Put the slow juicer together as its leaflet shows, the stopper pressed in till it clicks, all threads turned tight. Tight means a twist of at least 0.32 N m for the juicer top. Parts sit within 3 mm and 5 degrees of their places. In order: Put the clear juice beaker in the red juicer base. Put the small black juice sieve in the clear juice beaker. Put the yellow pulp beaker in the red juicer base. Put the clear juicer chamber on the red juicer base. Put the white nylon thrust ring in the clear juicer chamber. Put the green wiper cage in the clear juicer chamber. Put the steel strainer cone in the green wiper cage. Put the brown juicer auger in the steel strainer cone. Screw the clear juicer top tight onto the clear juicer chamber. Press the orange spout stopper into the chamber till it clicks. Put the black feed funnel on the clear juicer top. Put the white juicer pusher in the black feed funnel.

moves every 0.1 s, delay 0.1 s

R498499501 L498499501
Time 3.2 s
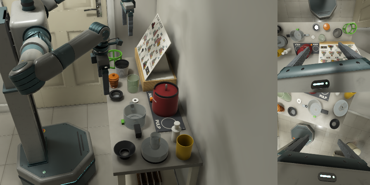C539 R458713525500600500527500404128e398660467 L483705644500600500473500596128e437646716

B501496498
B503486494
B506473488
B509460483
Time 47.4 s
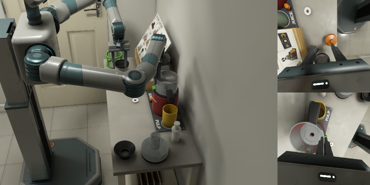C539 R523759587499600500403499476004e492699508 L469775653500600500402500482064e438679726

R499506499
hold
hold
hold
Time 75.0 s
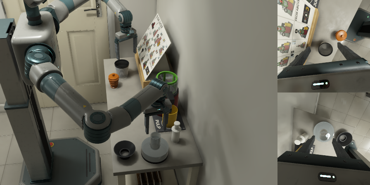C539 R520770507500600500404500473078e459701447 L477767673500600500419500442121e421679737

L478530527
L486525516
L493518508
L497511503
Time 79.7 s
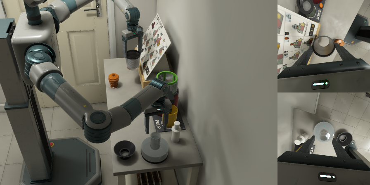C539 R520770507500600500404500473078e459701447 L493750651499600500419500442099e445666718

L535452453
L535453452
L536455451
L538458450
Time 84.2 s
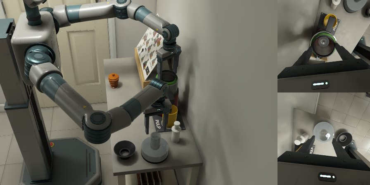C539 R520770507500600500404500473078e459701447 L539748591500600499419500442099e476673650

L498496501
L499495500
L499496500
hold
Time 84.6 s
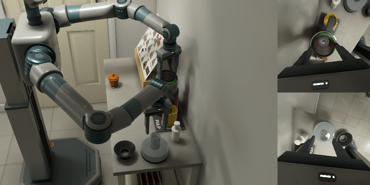C539 R520770507500600500404500473078e459701447 L539747591500600500419500442099e476673649

L498501500
L498503501
L499505501
L499505501
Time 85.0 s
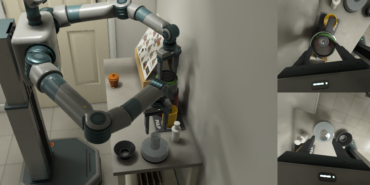C539 R520770507500600500404500473078e459701447 L539748590500600500419500442099e476673649

hold
hold
hold
L498499502
L498495502
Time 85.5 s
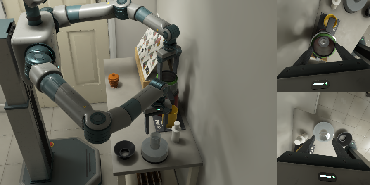C539 R520770507500600500404500473078e459701447 L539748590500600499419500442099e476673649

L497490502
L498487502499500499500
L498488501
L497493501498500498500
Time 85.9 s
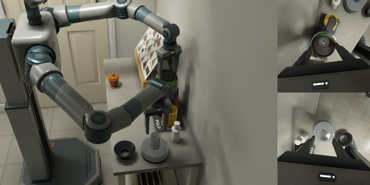C539 R520770507500600500404500473078e459701447 L539746591500600500419500442099e476672650

hold
L498498501
hold
hold
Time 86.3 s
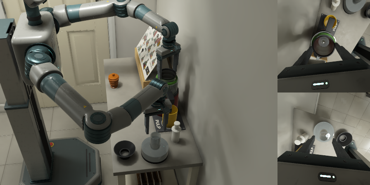C539 R520770507500600500404500473078e459701447 L539745591502600498419500442099e476671651

L499499500499500500500
L499500501499500499500
L499501501
L499502501499500499500
L498503501
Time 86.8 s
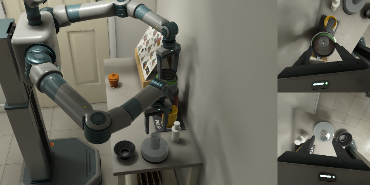C539 R520770507500600500404500473078e459701447 L539745590502600497419500442099e476671652

L499504501
hold
hold
hold
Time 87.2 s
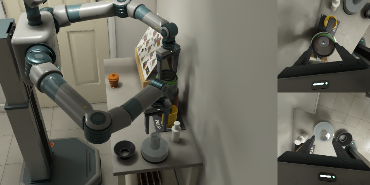C539 R520770507500600500404500473078e459701447 L539747590502600497419500442099e476672652

hold
L498501501
L498504501
L498506501
L498506501
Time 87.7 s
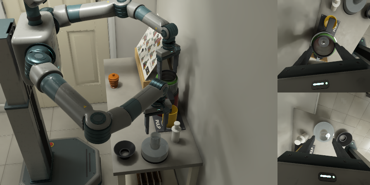C539 R520770507500600500404500473078e459701447 L539748590502600497419500442099e476673652

L498504501
hold
hold
hold
hold
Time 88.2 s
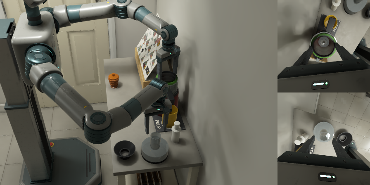C539 R520770507500600500404500473078e459701447 L539749590503600497419500442099e476674652

L498500501500500500517
hold
hold
L499499501
L499496501
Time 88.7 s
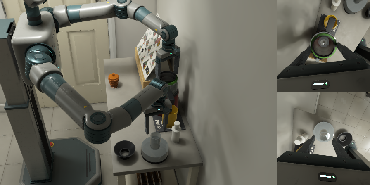C539 R520770507500600500404500473078e459701447 L539750590502600497419500442116e476674653

L499491501
L497483502
L494476504e498486501
L485475511e496482514
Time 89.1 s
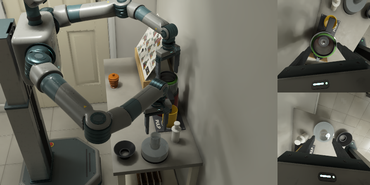C539 R520770507500600500404500473078e459701447 L538746591502600497419500442116e476671653

L474482519500501500500
L461493528
L450505536500502501500
L442513541
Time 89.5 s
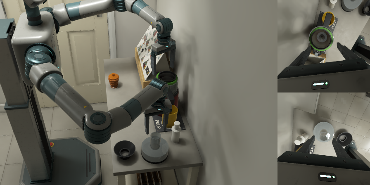C539 R520770507500600500404500473078e459701447 L529742598503600497418501443116e473666666

L439519543501502501500
L437522544501502501496
L437524544501502502500
L437524544501502502476e476505554
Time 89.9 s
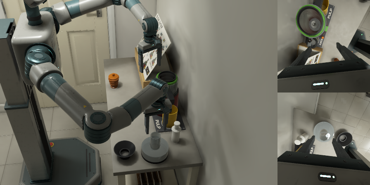C539 R520770507500600500404500473078e459701447 L511749611503600498417501444112e466666685

L437525544e475506551
L437525544501502502475e473507550
L437525544e472511548
L437525544501502501479e470513547
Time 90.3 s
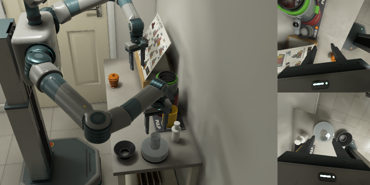C539 R520770507500600500404500473078e459701447 L492756624502600499416501446063e458667701

L437525544501502501500e468514546
L437525544e465515546
L437525544500502502500e463515543
L441526541
